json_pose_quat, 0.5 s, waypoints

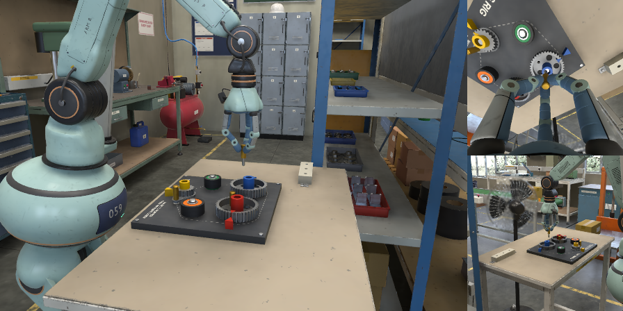R 407 27 136, 0 0 -100, 94 33 1, 8, tips 0 -11 146, 11 6 146, -10 6 146. Base. Camera 573 -834 359, -21 94 -27, 98 22 0
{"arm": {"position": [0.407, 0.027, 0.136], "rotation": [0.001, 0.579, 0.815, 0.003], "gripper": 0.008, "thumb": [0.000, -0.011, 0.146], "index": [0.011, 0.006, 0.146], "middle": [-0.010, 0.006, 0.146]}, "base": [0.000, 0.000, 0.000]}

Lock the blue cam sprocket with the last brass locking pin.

{"arm": {"position": [0.397, 0.011, 0.103], "rotation": [0.001, 0.580, 0.814, 0.000], "gripper": 0.000, "thumb": [0.000, -0.001, 0.141], "index": [-0.002, -0.001, 0.138], "middle": [0.003, -0.002, 0.138]}}
